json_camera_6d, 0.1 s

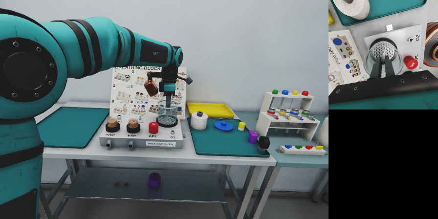R 17 -11 769, -4 91 42, 1 42 -91, 11. Camera 436, 4 -91 -41
{"arm": {"position": [0.017, -0.011, 0.769], "rotation": [0.999, 0.035, 0.026, 0.009, 0.416, -0.909], "gripper": 0.011}}

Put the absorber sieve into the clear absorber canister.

{"arm": {"position": [0.017, -0.010, 0.770], "rotation": [0.999, 0.035, 0.026, 0.009, 0.416, -0.909], "gripper": 0.034}}
